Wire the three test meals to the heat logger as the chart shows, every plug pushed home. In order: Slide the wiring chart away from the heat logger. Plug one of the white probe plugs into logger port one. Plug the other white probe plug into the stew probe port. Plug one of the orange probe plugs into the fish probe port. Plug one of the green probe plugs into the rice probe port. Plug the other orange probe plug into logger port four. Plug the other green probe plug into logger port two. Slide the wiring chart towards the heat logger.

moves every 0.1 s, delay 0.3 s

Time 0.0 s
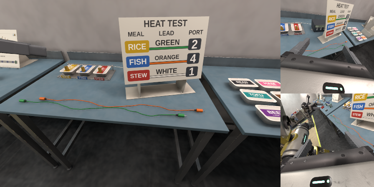C538 R564514287409531526535525590110e621558235 L436523325559539570579490439110e381565262 E517538

hold
L500503502500501500500
L500508506499503500460
L500516513497505500460
L501525519496508500460
L503533525495510500500
L507538529495512500500
L512540531496512498500
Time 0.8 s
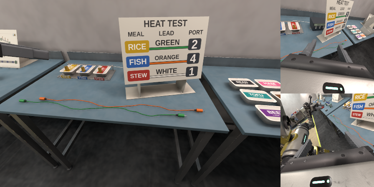C538 R564514287409531526535525590110e621558235 L436528329563541566575489435070e382567261 E517538

L517539531497511496500
L522537531498510495500
L525535531498510495500
L525532530498510496500
L522528529498510497500
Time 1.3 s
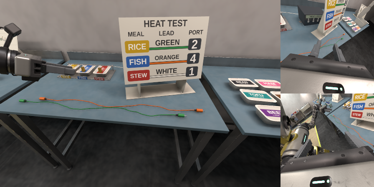C538 R564514287409532526535525590110e621558235 L443548344577542547559480422040e382568262 E517538

L519523528497510498500
L516517525496509500500
L514512522496510502500e521504537
L517509520496511504500e529509540
L524506521497513506500
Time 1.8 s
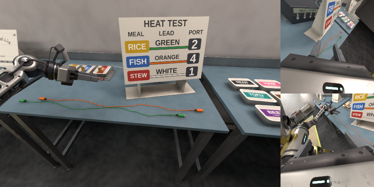C538 R564514287409532526535525590110e621558235 L455564360587540529541473413040e384562276 E517538

L528503521497513507500
L531501520497513506500
L530500517498511505500
L523499512499508504500
L514499507500504503500
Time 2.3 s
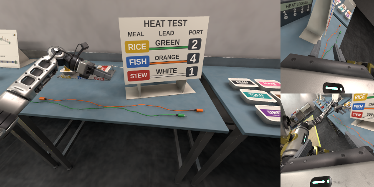C538 R564514287409532526535525590110e621558235 L467568371587549506523469408040e400563299 E517538

L506500503
L502500501
L500500501500500500500
hold
hold
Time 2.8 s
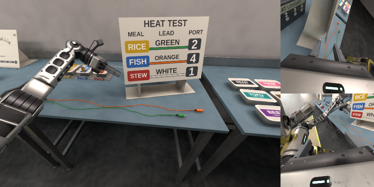C538 R564514287409531526535525590110e621558235 L475568376584554496515469406040e414559311 E517538

L502502499
L506504499500500500492
L513508500
L518511500500500500493
L520513500
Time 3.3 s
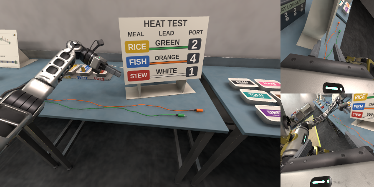C538 R564514287409531526534525590110e621558235 L476569376584554496515469406040e414559311 E517538

L518513499
L514510499
L509506500
L504502500
hold
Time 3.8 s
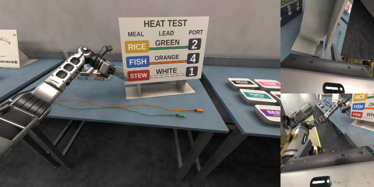C538 R564514287409531526534525590110e621558235 L485575375584554495515469406026e418562311 E517538

L500500500
L500500500500500500474
hold
hold
hold
hold
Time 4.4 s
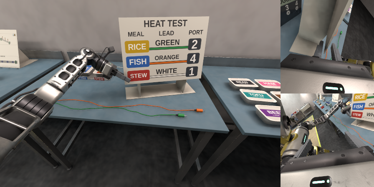C538 R564514287409531526535525590110e621558235 L487576375584554495515469406015e419563311 E517538

hold
L503499499500501500500
L507499497500502500500
L513500493500504500500
L518500490500505500500
L523500487500507500500
L527500486500508500500
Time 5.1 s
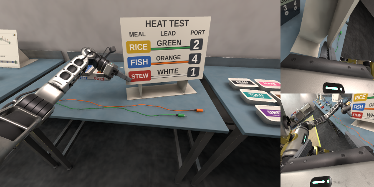C538 R564514287409531526535525590110e621558235 L489576375584554494514469406003e420563311 E517538

L530499484500509500500
L530499485500508500500
L525499487500507500500
L520500490500505500500
L513500493500503500500
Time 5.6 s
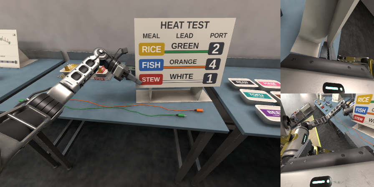C538 R564514287409531526535525590110e621558235 L503576367583554483501469405003e426564313 E517538

L508500496500502500529
L504500498
L501500500500501500500
L500500500
L500500500
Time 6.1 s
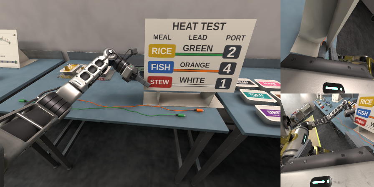C538 R564514287409531526535525590110e621558235 L511576363581554477494469405026e432564315 E517538

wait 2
R498502501501500498500 L497498501
R496503502501501496500 L494496502
R493506504502502493500 L488493503
R491509506503502490500 L483490504
R487512507504502486500 L477489506501499501500
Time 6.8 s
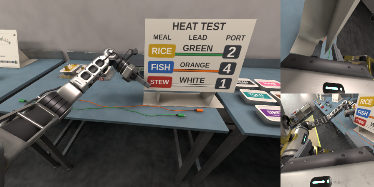C538 R564515287409532526535525590110e621558235 L511575363581554477494469405032e432564315 E517538

R485514509505503484500 L472490507502498503500
R484514509505503483500 L469495508504497505500
R485514509505503483500 L469501509505496508500
R485514509505503483500 L474511510505496511500
R485514509505503484500 L481519510505496513500
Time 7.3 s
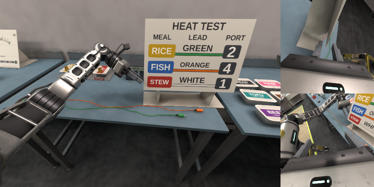C538 R558520291419549532542511590110e621554238 L500571366580556479496470405032e426561315 E517538

R485514509505503484500 L490523509503497512500
R486513509506503483500 L497523507501497510500
R486513509506503483500 L500518504500497507500
R486512509505503484500 L500511502500498505500
R487511508504503486500 L500505501
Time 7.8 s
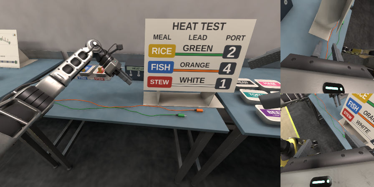C538 R550528296440568542547488588110e620547247 L488577371569572490507479403032e421558314 E517538

R489509506503502488500
R493506504503501491500
R496503503502501495500e498491504
R498502501
hold
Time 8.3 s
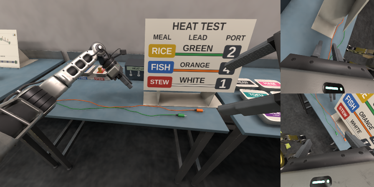C538 R543534300461577550545469584110e615540257 L488583372563577492512480403032e422558315 E517538

hold
hold
B500500502
B500500508
B500500516
B500500524
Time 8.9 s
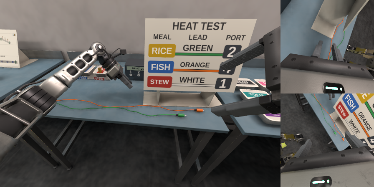C538 R542535301467579552544464582110e614537258 L489582372564577492512480403032e422558315 E517538

L499500500 B500500532
B500500541
R499500500 L499500500 B500500548
L499500500500499500500 B500500555
B499500561
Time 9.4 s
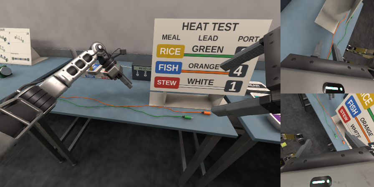C538 R542535301467579552544464582110e614537258 L488582372564577492512480403032e422558315 E517538

L499500500 B499500566
R499499500 B500500571
B500500575
B500500578
R500500500 B500500580
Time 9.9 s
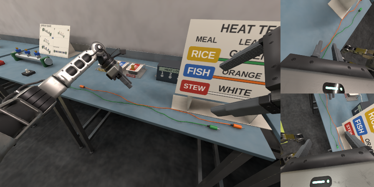C538 R541535301467579552544464582110e614537258 L488582372564577492513480403032e421558314 E517538

B500500582
B499500583
B499500582
B500500581
L500500500 B500500579
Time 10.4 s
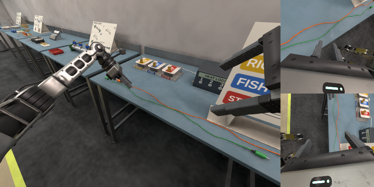C538 R541535301467579552544464582110e614537259 L488582372564577492513480403032e421558314 E517538

B500500576
B500500572
B500500568
B499500563
B499500556
